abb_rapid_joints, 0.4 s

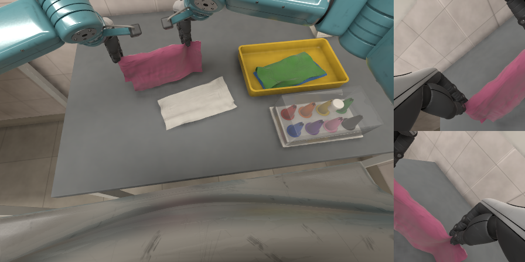R joints 83 23 -83 92 46 -71 60, 571 -46 164, 2 0 -100, 97 22 2, 0, tips 13 41 126, 22 49 125, 4 50 127. L joints 77 35 -78 108 39 -88 78, 537 143 161, 1 0 -100, -99 -17 -1, 0, tips 13 -43 124, 21 -49 125, 4 -44 124. Torso joints 334. Base. Head -9 66. Camera 118 -9 546, 40 -6 -91, -15 -99 0
T_ROB_R: MoveAbsJ [83.5,23.1,-83.5,92.2,46.1,-71.2,60.2], vmax, fine, tool0;
T_ROB_R: g_MoveTo 0.0;
T_ROB_R: Set_thumb [12.9,41.5,125.6];
T_ROB_R: Set_index [21.7,49.4,125.4];
T_ROB_R: Set_middle [3.5,49.8,126.8];
T_ROB_L: MoveAbsJ [77.1,35.2,-77.5,107.6,38.6,-88.2,78.2], vmax, fine, tool0;
T_ROB_L: g_MoveTo 0.0;
T_ROB_L: Set_thumb [13.5,-43.2,123.9];
T_ROB_L: Set_index [21.3,-49.1,125.3];
T_ROB_L: Set_middle [3.7,-43.8,123.8];
Set_torso [333.6];
Set_base [0.0,0.0,0.0];
Set_head [-8.6,65.8];

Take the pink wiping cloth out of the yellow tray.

T_ROB_R: MoveAbsJ [81.0,21.2,-84.1,86.8,44.7,-67.5,58.5], vmax, fine, tool0;
T_ROB_R: Set_thumb [18.7,77.7,108.6];
T_ROB_R: Set_index [18.5,27.1,114.4];
T_ROB_R: Set_middle [5.7,36.2,119.2];
T_ROB_L: MoveAbsJ [75.0,33.7,-78.3,101.2,36.2,-83.1,76.1], vmax, fine, tool0;
T_ROB_L: g_MoveTo 0.2;
T_ROB_L: Set_thumb [19.3,-72.1,109.3];
T_ROB_L: Set_index [18.5,-27.4,114.6];
T_ROB_L: Set_middle [5.0,-36.0,119.1];
